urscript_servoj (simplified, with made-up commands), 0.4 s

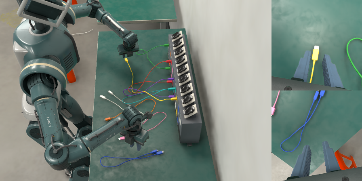R joints 38 71 -35 110 79 -95 -25, 405 -371 177, 4 6 -100, 83 -56 0, 24. L joints 47 55 -71 107 51 -106 155, 372 354 54, -13 45 -88, 96 28 0, 24. Torso joints 445. Base. Camera 408 -1256 1427, 0 69 -72, 100 -3 -2
right: servoj([0.6617, 1.2371, -0.6148, 1.9259, 1.3790, -1.6664, -0.4297])
right: rq_move(200)
left: servoj([0.8219, 0.9657, -1.2317, 1.8676, 0.8909, -1.8570, 2.7055])
left: rq_move(199)
set_torso([0.445])
set_base([0.000, 0.000, 0.0000])

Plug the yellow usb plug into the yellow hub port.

left: servoj([0.7801, 0.9272, -1.2462, 1.7864, 0.8547, -1.8084, 2.7222])
set_base([0.000, 0.000, -0.0002])
